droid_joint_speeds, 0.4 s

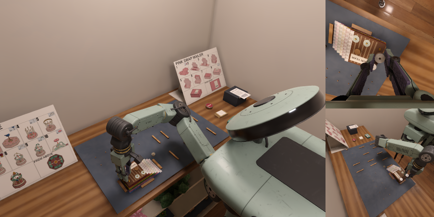R joints 15 108 -61 110 -62 109 -98, 505 274 933, 1 1 -100, -38 93 0, 24. Torso joints 499. Base. Camera -26 522 1685, 62 -51 -60, -64 -77 1

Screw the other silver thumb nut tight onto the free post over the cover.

[0.03, -0.03, 0.00, 0.14, 0.01, -0.05, 0.09, 0.83, 0.000, 0.000, 0.000, 0.000]
